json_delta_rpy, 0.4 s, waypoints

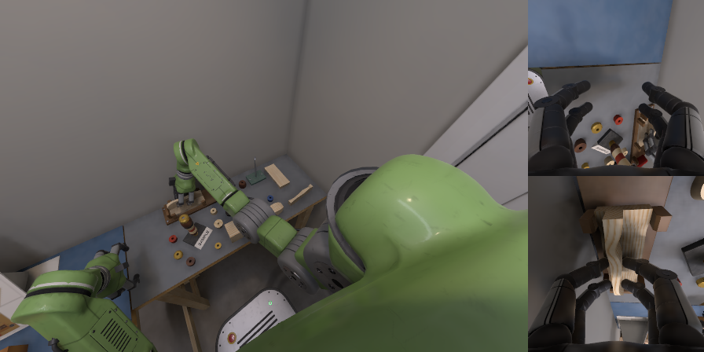R 611 -3 49, 11 37 -92, -99 12 -7, 16, tips 18 -16 146, 18 16 146, -18 15 145, -18 -15 146. L 445 217 96, 49 2 -87, 87 -9 48, 73, tips 18 45 147, 18 -44 147, -18 -44 147, -18 44 147. Base. Camera 96 -45 671, 52 -38 -77, -59 -81 0

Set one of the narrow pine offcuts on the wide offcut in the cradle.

{"right": {"position": {"x": 8.2, "y": -0.3, "z": 4.9}, "rotation": {"roll": -2.0, "pitch": -22.0, "yaw": 0.4}, "grip": 0.15, "thumb": {"thumb_x": 0.0, "thumb_y": -1.6, "thumb_z": 1.0}, "index": {"index_x": 0.0, "index_y": 0.5, "index_z": 0.5}, "middle": {"middle_x": 0.0, "middle_y": 1.8, "middle_z": 0.8}, "ring": {"ring_x": 0.0, "ring_y": -2.2, "ring_z": 1.0}}, "left": {"position": {"x": 0.0, "y": 0.3, "z": -0.3}, "thumb": {"thumb_x": 0.0, "thumb_y": -0.2, "thumb_z": -0.7}, "index": {"index_x": 0.0, "index_y": -0.5, "index_z": 0.3}, "middle": {"middle_x": 0.0, "middle_y": -0.5, "middle_z": 0.3}, "ring": {"ring_x": 0.0, "ring_y": 0.5, "ring_z": 0.3}}}
